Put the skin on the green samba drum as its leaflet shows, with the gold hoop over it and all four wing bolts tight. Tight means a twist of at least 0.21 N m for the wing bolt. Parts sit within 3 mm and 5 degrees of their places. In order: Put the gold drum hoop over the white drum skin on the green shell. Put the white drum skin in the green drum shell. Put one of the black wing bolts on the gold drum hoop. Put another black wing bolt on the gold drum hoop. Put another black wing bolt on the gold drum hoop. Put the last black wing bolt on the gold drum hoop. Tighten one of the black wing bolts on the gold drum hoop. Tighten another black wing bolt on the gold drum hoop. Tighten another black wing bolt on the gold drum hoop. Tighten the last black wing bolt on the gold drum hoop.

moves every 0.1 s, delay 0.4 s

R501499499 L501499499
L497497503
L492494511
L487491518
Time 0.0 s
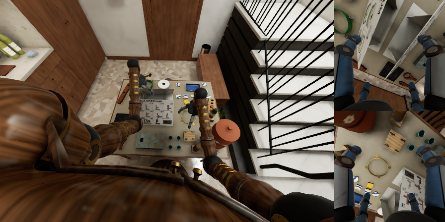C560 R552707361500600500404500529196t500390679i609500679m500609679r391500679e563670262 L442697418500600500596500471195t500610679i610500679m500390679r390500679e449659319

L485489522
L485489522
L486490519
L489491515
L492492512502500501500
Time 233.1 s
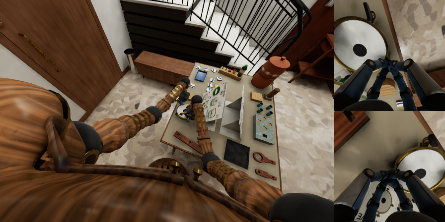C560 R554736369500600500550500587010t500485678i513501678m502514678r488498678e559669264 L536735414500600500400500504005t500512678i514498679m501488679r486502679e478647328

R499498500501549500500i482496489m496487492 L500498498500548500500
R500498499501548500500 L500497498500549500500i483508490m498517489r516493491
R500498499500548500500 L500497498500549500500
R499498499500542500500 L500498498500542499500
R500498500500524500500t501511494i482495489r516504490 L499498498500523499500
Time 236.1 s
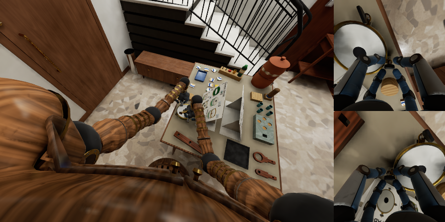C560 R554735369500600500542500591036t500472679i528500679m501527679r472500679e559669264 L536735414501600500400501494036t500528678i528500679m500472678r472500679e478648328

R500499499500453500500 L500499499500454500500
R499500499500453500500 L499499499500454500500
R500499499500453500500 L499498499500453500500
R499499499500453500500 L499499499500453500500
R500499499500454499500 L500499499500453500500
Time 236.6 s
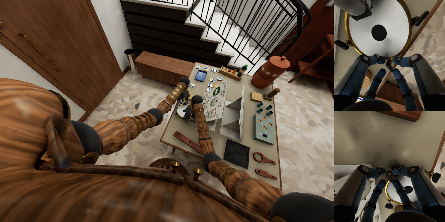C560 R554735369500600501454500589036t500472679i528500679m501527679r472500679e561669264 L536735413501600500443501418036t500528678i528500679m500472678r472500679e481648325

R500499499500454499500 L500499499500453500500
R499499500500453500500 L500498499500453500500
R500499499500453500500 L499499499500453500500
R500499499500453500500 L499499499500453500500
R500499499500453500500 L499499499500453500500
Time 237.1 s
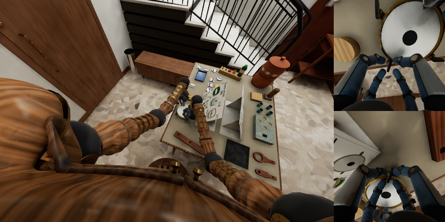C560 R554735369500600500402500519036t500472679i528500679m501527679r472500679e563669264 L536735414500600500530500405036t500528678i528500679m500472678r472500679e485648323

R500499499500453500500 L500499498500453500500
R499499499500466500500 L499499498500466500500
R499499500501485500500 L500498499501486500500
L499499499501497500500
R500499499
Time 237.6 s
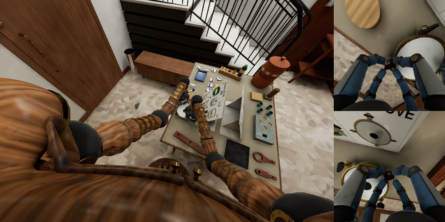C560 R554735369500600500425500434036t500472679i528500679m501527679r472500679e566668265 L536735414501600500594499465036t500528678i528500679m500472678r472500679e488647322

hold
hold
hold
R500500499
L499500499
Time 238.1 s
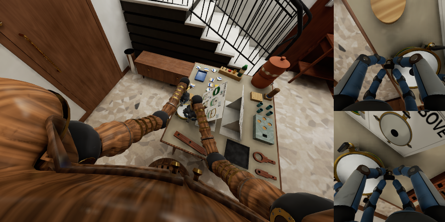C560 R554735369500600501449501414036t500472679i528500679m501527679r472500679e567668264 L536735414501600500600499496036t500528678i528500679m500472678r472500679e489647321

R499500499
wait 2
R500499499499502499500t500503500i496500500m499497500r504500500 L499498499500501500500t500498501i497500501m500502501r504500500
R500498499499504499500t500505500i494500500m499495500r505500500 L499498499500503501500t500496501i496500501m500504501r505500500
R500498499500505500500t500505500r506500500 L500498499500504501500t500495500i495500500m500505500r506500500
R500498499500504500500t500505500i494500500m500495500r506500500 L500498499500504500500t500494500i493500500m500506500r506500500
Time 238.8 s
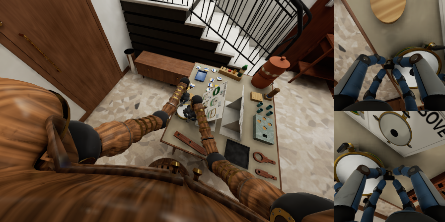C560 R554736369500600501449501414036t500472679i528500679m501527679r472500679e567668264 L536736414501600500600499495036t500528678i528500679m500472678r472500679e489647321

R500499499500503500500t500505500i494500500m500495500r506500500 Lt500494500i494500500m500506500r506500500
R499499499500505500500t500505500i494500500m500495500r506500500 L499498499500505500500t500495500i494500500m500506500r506500500
R499500499500522500500t500505500i493500499m500494500r506500499 L499499499500522500500t500494499i493500499m500506499r506500499
R500500499500540500500t500505500i496500499m500494500r507500499 L499499499500540500500t500494499i493500499m500506499r506500499
R500500499500548500500t500505500i499500499m500494500r502499499 L499499499500548500500t500500499i494500499m500501499r506500499
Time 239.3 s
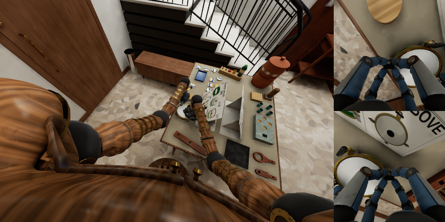C560 R554735369501600500443500418023t500479679i521500680m500522679r479500679e567668265 L536735414500600500599500490024t500522679i522500680m500478679r479500679e489647321

R499499499500549500500t500505500m500499499 L499499499500549500500t500498499i497500499m500503499r502500499
R500499499500549500500t500503498i492501496m500494496r508499496 L499500499500549500500t500493496i492500495m501510495r508500495
R500499499500549499500t500507495i484502492m500488493r516498492 L500499499500549500500t500487494i486500491m502516491r514501491
R500499499500548499500t500511492i479502488m501482490r522497488 L500499499499548500500t500486493i484499490m502518490r517501490
R499499499501547500500i482502490 L499498499499547500500t500488493r516502490
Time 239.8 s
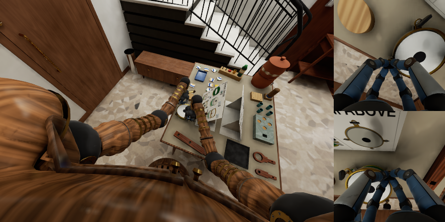C560 R554735369500600500406500466010t500486680i517499680m500515680r483501680e565668265 L536735414500600500576500435017t500518679i514500680m499482679r486500680e487647322

R499498500501547500500r519497489 L499498499500547500500
R500498499500547500500i484504491 L500498499500547499500r516503490
R500498499500547500500r518496490 L500497499500547499500t500490494i486497491
R500499499500547500500m502485491 L499497499500547500500
R500499499500547500500 L499498499500547500500
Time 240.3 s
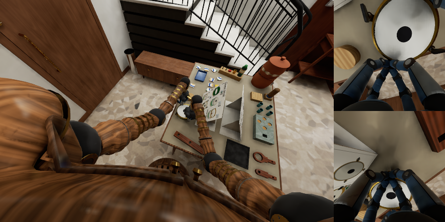C560 R554736369500600500416500554006t500487678i513498678m499512678r486502679e563669264 L536736413499600500493500400009t500515678i512501678m499486678r487498678e484647324

R500498499500547499500 L500498499500547500500m503515491r516504491
R500498499500547499500 L500498499500546500500
R499498499501547500500t500511493i484506490r518495489 L499498499500546500500
R500498499501547500500 L499498498500547500500i486496492r516505490
R500499499500546500500 L500498498500547500500
